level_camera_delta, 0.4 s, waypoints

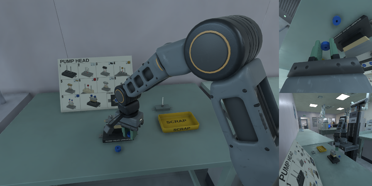R -47 457 481, -1 100 0, -87 -1 49, 24. Base. Camera 544, -1 49 87, 100 2 0

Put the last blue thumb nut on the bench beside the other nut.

R504530496499596500476 B500500500
